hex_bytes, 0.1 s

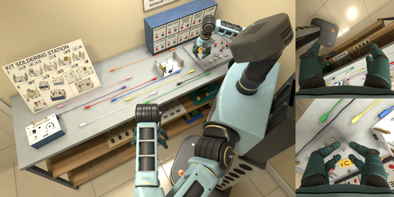R 279 870 877, -2 100 2, -98 -3 18, 19, tips 19 -18 131, 19 18 131, -19 17 131, -19 -18 131. L -31 747 283, 0 100 0, -99 0 13, 112, tips 19 66 131, 19 -66 131, -19 -66 131, -19 66 131. Base. Camera 963, -4 84 54, 100 5 0

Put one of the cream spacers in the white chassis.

7F67CD87E7FE8017EBD038007F47FF800800800800800800800800800800800800800800800000800800800800800800800800800800800800800800800
